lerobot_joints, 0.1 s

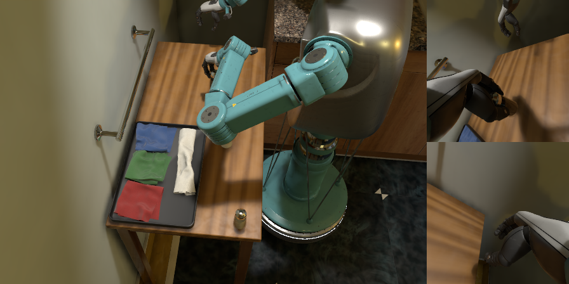R joints 99 46 -125 104 27 -52 101, 567 -258 122, 14 -2 -99, 98 -12 14, 45, tips 15 16 124, 21 77 125, 4 77 125. L joints 63 31 -80 123 27 -80 61, 421 35 141, 1 0 -100, -90 44 -1, 29, tips 15 -23 124, 22 -66 126, 4 -69 126. Torso joints 304. Base. Camera 83 983 1107, 20 -56 -81, -94 -34 0
{"right_j1.pos": 99.2, "right_j2.pos": 46.4, "right_j3.pos": -124.7, "right_j4.pos": 103.9, "right_j5.pos": 26.5, "right_j6.pos": -51.6, "right_j7.pos": 100.7, "right_grip.pos": 47, "right_thumb_x.pos": 15.5, "right_thumb_y.pos": 16.4, "right_thumb_z.pos": 124.1, "right_index_x.pos": 20.8, "right_index_y.pos": 76.6, "right_index_z.pos": 125.2, "right_middle_x.pos": 4.2, "right_middle_y.pos": 77.0, "right_middle_z.pos": 125.3, "left_j1.pos": 62.7, "left_j2.pos": 30.7, "left_j3.pos": -80.3, "left_j4.pos": 122.7, "left_j5.pos": 27.5, "left_j6.pos": -79.8, "left_j7.pos": 61.4, "left_grip.pos": 30, "left_thumb_x.pos": 14.8, "left_thumb_y.pos": -23.4, "left_thumb_z.pos": 124.5, "left_index_x.pos": 22.0, "left_index_y.pos": -65.9, "left_index_z.pos": 125.6, "left_middle_x.pos": 4.4, "left_middle_y.pos": -68.6, "left_middle_z.pos": 125.7, "t1.pos": 303.9, "forward.pos": 0.0, "left.pos": 0.0, "turn_left.pos": 0.0}

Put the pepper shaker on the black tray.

{"right_j1.pos": 99.2, "right_j2.pos": 46.4, "right_j3.pos": -124.7, "right_j4.pos": 103.9, "right_j5.pos": 26.5, "right_j6.pos": -51.7, "right_j7.pos": 100.7, "right_grip.pos": 47, "right_thumb_x.pos": 15.6, "right_thumb_y.pos": 16.3, "right_thumb_z.pos": 124.1, "right_index_x.pos": 20.8, "right_index_y.pos": 76.0, "right_index_z.pos": 125.2, "right_middle_x.pos": 4.2, "right_middle_y.pos": 76.5, "right_middle_z.pos": 125.2, "left_j1.pos": 61.5, "left_j2.pos": 39.1, "left_j3.pos": -77.9, "left_j4.pos": 125.6, "left_j5.pos": 28.7, "left_j6.pos": -77.2, "left_j7.pos": 60.6, "left_grip.pos": 15, "left_thumb_x.pos": 15.9, "left_thumb_y.pos": -39.3, "left_thumb_z.pos": 121.0, "left_index_x.pos": 21.2, "left_index_y.pos": -56.5, "left_index_z.pos": 123.2, "left_middle_x.pos": 4.2, "left_middle_y.pos": -62.5, "left_middle_z.pos": 123.8, "t1.pos": 304.0, "forward.pos": -0.1, "left.pos": 0.0, "turn_left.pos": 0.0}
